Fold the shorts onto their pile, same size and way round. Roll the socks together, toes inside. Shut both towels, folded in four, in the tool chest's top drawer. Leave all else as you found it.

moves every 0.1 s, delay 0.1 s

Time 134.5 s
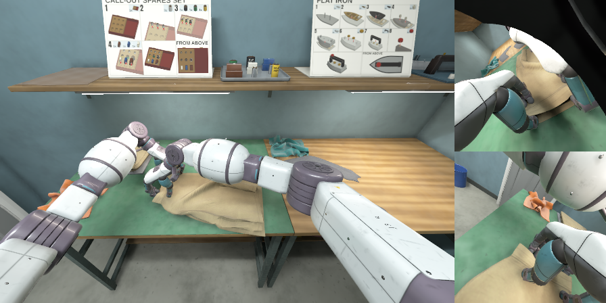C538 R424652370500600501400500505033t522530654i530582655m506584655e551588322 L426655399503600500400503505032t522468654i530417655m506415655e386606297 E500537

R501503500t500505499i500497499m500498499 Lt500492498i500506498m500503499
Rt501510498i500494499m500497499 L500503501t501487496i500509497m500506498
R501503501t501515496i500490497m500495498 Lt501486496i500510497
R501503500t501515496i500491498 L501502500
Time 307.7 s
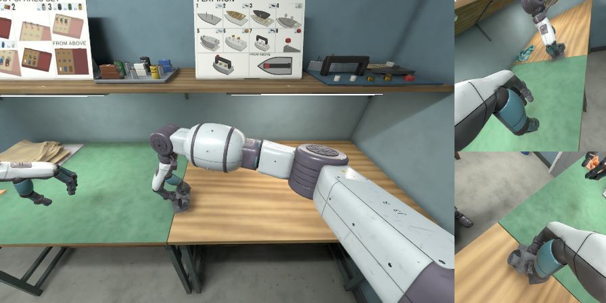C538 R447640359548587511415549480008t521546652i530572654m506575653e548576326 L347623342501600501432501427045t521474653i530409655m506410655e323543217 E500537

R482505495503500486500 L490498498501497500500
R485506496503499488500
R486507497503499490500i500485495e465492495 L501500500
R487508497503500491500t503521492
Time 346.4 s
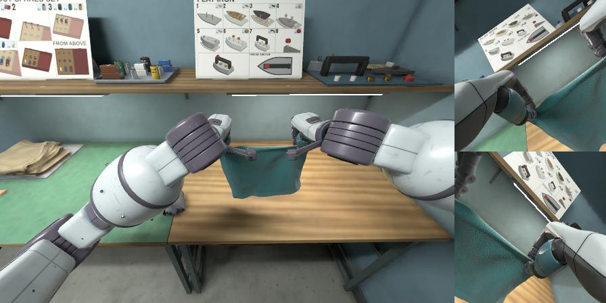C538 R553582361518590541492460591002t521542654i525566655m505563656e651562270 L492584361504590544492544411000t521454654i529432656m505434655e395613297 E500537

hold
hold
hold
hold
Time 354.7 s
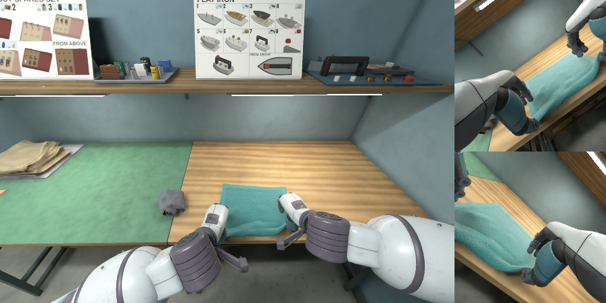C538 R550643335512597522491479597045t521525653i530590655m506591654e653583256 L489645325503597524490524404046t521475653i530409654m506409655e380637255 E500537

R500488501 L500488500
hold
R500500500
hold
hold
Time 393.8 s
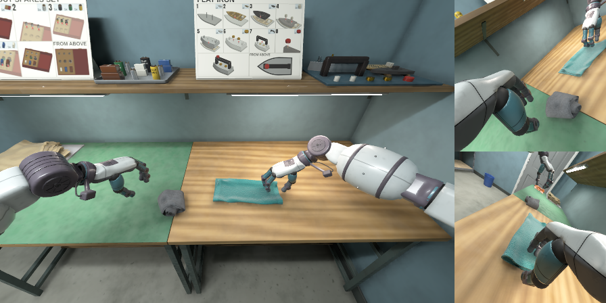C538 R550650376490599501401490505050t521523653i530593655m506593654e637583282 L413623354509598519459521411045t522474653i530410654m506409654e328576229 E500537

R500507500
hold
hold
Rt500499501
Rt500502501i500498500m500499500
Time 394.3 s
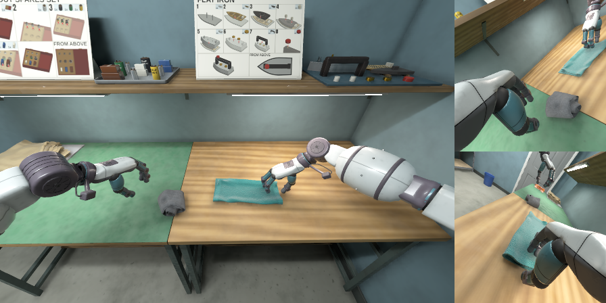C538 R551652376490599501401490505050t521523653i530593655m506593654e636584282 L413623354509598519459521411045t522474653i530410654m506409654e328576229 E500537

R499504500t500505500i500495500m500495500
R497505500t500505500i500495500
R496505500i500495500m500495500
R496505500t500503500i500499500m500501500
R496505500t501509499i500495499m500499500
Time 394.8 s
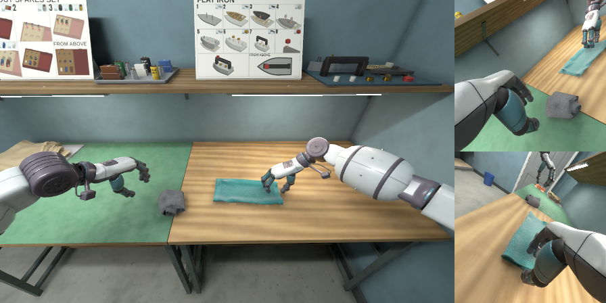C538 R550652376490600501401490505044t521525653i530589655m506589654e636584283 L413623354509598519459521411045t522474653i530410654m506409654e328576229 E500537

R496505500t501515497i500492498m500497499
R495505500t501518497i500490498m500495499
R496504500t501514497i500491498m500495499
R497503499t501509498i500493499m500496500
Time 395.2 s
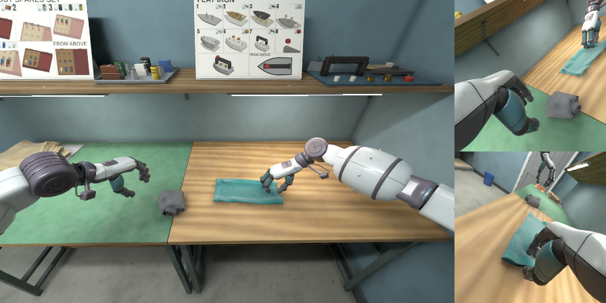C538 R548652376490600501401490505026t522537651i530582653m506585653e635585283 L413623354509598519459521411045t522474653i530410654m506409654e328576229 E500537

R497503499t500506499i499494499m500497500
R497503500t500505499m500497500
R497503500t500505499i500495499m500497500
R497503500t500505499i500495499
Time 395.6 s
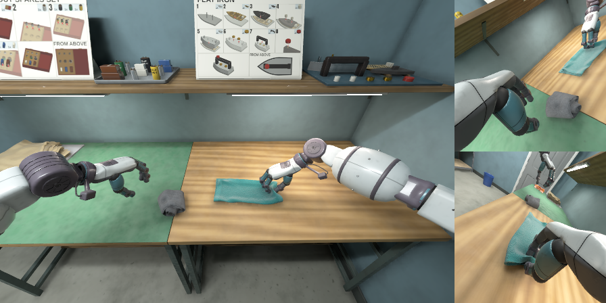C538 R547653376489599501401489505013t523544650i529576652m506580652e635585283 L413623354509598519459521411045t522474653i530410654m506409654e328576229 E500537

R497503500t500505499m500498500
R497503499t500505499i500496500m500498501
R497503499
R497504500t500506499i500496500m500498501
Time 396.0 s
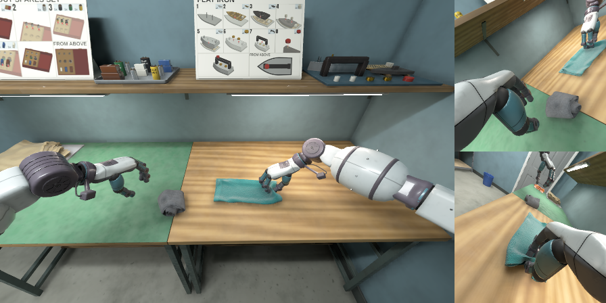C538 R546652376489599501401489505008t523546650i529573652m506577652e634586284 L413623354509598519459521411045t522474653i530410654m506409654e328576229 E500537

Ri500495499m500498500
Rt500508498m500498500
R500504499i500495499m500498500
Rt500508498
Rm500498500
Rt500509498i500494498m500497500
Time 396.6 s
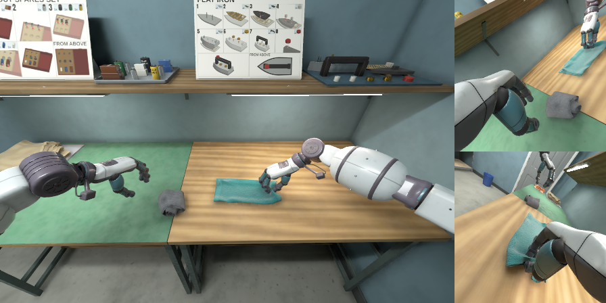C538 R545652376489599501401489505006t523546651i530572653m506574653e634586284 L413623354509598519459521411045t522474653i530410654m506409654e328576229 E500537

hold
Rt500509497
Rt500510497i500493498m500497499
R500504499t500513496i500491497m500496499
R499500499500500499500t501516494i500489496m500495498
R499496499501500498500i500488496m500495498e503492501
R498493499502501497500t501516494m500495498
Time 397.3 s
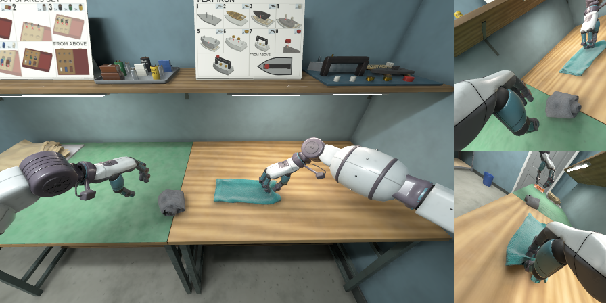C538 R545652376490599502401490505004t523548651i530571653m506573653e634585284 L413623354509598519459521411045t522474653i530410654m506409654e328576229 E500537

R497489500502501497500i499488496
R493485500503500495500t500516494i499488496m501496499
R489481500505499492500
R486480500505500490500t501516494i499487495
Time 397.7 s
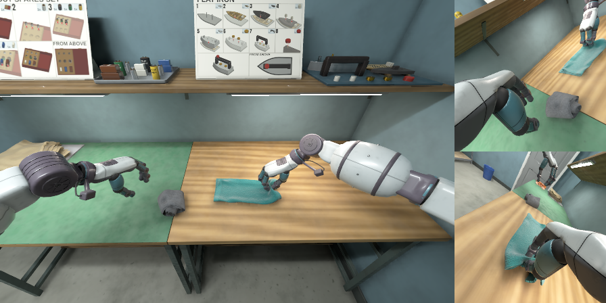C538 R543646376497600506400497505002t523549651i530571654m506570652e635581285 L413623354509598519459521411045t522474653i530410654m506409654e328576229 E500537

R487482499505500491500t501516494m500497499
R492488500503500495500
R498496500501500498500t501517494
Rm500497499
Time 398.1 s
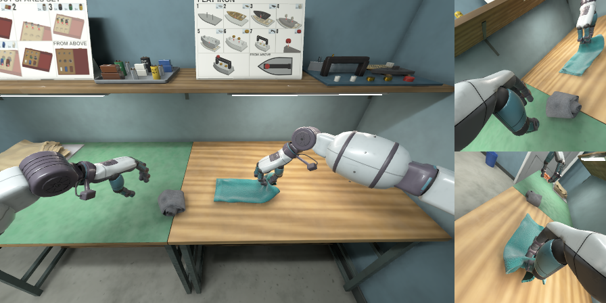C538 R540640376508599512400507506001t523549651i529571653m506569652e635576288 L413623354509598519459521411045t522474653i530410654m506409654e329576229 E500537

hold
Ri500486496m500496499
hold
Ri500486495
R500500500t501519493i500486494m500496498
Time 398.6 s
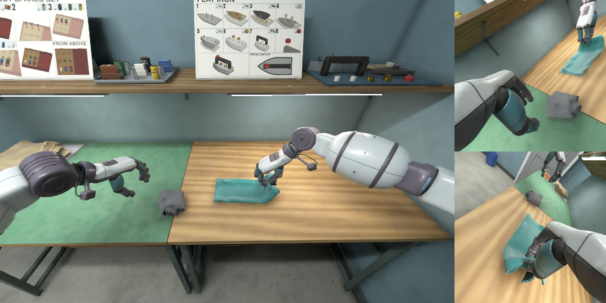C538 R540640376508599512400507506001t522548652i529570654m506569653e635576288 L413623354509598519459521411045t522474653i530410654m506409654e328576229 E500537

R497498500500500499500
R490495500501499496500
R484491500502499493500i499486495m501496499
R481490501503500492500e489488515
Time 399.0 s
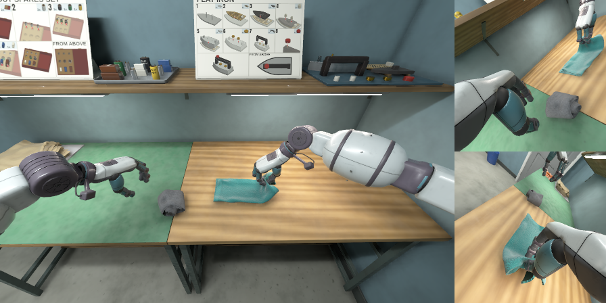C538 R537639376511599513401511505000t523549652i530570654m506569652e633576289 L413623354508598519459520411045t522474653i530410654m506409654e328576229 E500537

R481490501503500492500
R482490500503499492500i500485495m500495498
R480492500502499491500
R474494501501500490500
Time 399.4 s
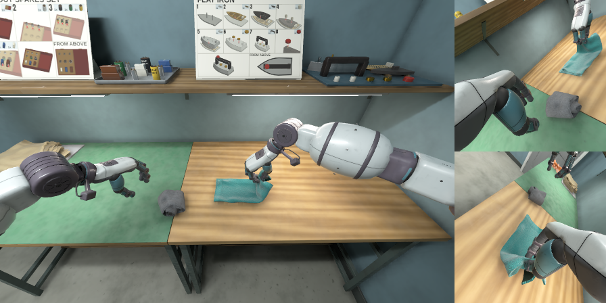C538 R530635377523596517403523505000t523548652i530569654m506568653e628572296 L413623354509598519459520411045t522474653i530410654m506409654e328576229 E500537

R468496502501500489500t501520492
R465498502501499488500e465491529
R467499502500499489500i499486494e464491527
R473502501499500492500e467495522
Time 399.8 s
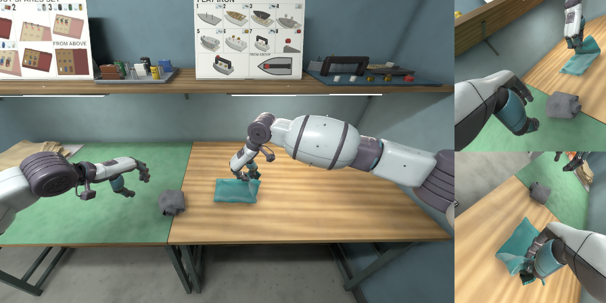C538 R517633377539590519408539505000t523548652i530569654m506568653e615568307 L413623354508598518459520411045t522474653i530410654m506409654e329576229 E500537

R477505501498501494500t501521492
R479508501498501494500
R478507502498501494500
R477507501498501494500
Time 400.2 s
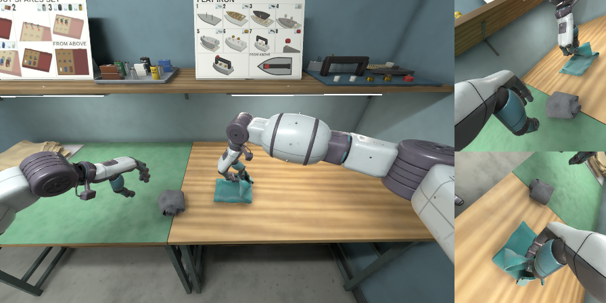C538 R507635378548586515412548505000t523548652i529569654m506567653e602567315 L413623354508598519459520411045t522474653i530410654m506409654e328576229 E500537

R477508501497501494500
R478510502496502495500
R480513502496503496500
R480514502496503496500e468503510
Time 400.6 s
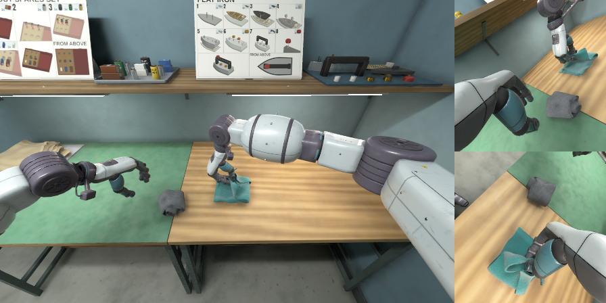C538 R498639378555583509417555504000t523548652i529569654m506567653e588568321 L413623354508598519459520411045t522474653i530410654m506409654e329576229 E500537

R481513502496503496500e470502508
R486511501496503497500
R492510501497502498500
R494509501498502498500
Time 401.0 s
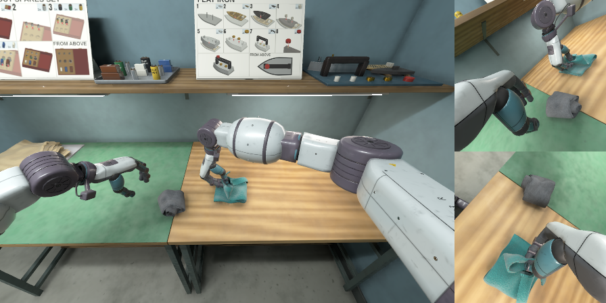C538 R491645379560580501420560504000t523548652i529569654m506567653e576570324 L413623354509598519459520411045t522474653i530410654m506409654e329576229 E500537

R494507501498501498500
R496504500
hold
hold
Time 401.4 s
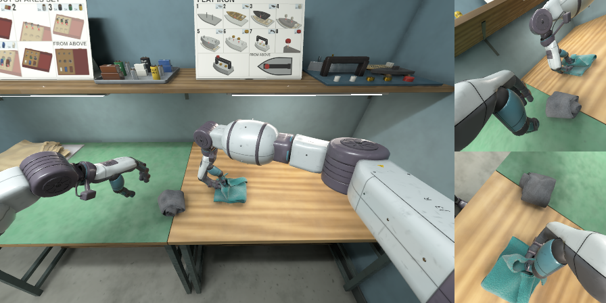C538 R489647379562579499421562504000t523548652i529569654m506567653e571572325 L413623354509598519459520411045t522474653i530410654m506409654e329576229 E500537

hold
R502499500500501500500t501519493i500487495m500497499
R503498500t500508497i500496498m500503501
R504497500t499493500i500508500m500512502
